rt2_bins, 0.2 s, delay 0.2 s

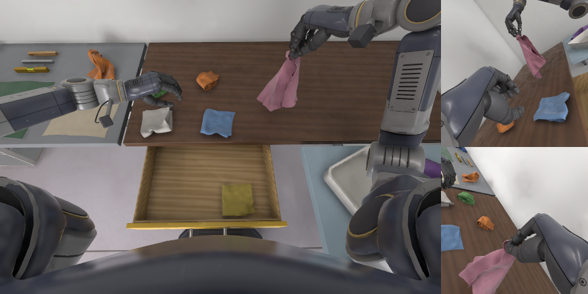R 528 -194 1108, 22 20 -95, 72 62 30, 0, tips 17 42 125, 22 49 125, 8 52 127, -13 47 121, -28 49 109. L 487 148 971, 21 -58 -79, -28 74 -62, 24, tips 15 -27 124, 21 -66 125, 4 -67 125, -12 -67 121, -27 -68 109. Base. Head 0 63. Camera 97 0 1414, 45 0 -89, 0 -100 0

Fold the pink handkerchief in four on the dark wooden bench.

0 138 125 127 128 128 128 255 128 128 128 128 128 128 128 128 128 128 128 128 128 128 128 133 125 128 127 127 129 192 128 128 128 128 128 128 128 128 128 128 128 128 128 128 128 128 128 128 128 128
